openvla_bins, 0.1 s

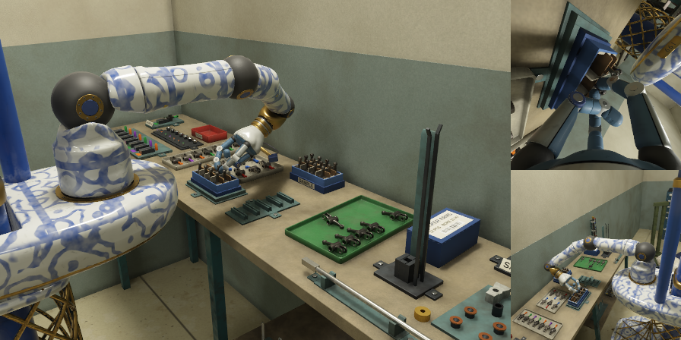R -92 -2 1313, -67 71 -21, -48 -63 -61, 17, tips 0 27 99, 10 4 144, -11 4 144. Base. Camera 539, -4 -93 -37

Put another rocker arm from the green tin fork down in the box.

128 128 128 128 128 128 35 128 128 128 129 129 128 127 129 128 128 128 128
